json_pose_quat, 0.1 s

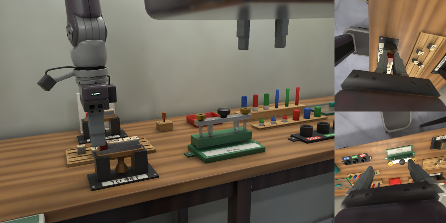R 323 -134 282, 0 0 -100, 0 100 0, 94. L 358 260 98, 2 0 -100, 100 -1 2, 19. Base. Camera -267 331 309, 91 -34 -25, -36 -93 -3
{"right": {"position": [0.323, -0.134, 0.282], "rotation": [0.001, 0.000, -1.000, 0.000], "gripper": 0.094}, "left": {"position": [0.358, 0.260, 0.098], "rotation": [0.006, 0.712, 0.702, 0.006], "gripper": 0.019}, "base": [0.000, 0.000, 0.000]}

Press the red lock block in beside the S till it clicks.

{"left": {"position": [0.358, 0.260, 0.093], "rotation": [0.007, 0.712, 0.702, 0.006], "gripper": 0.000}}
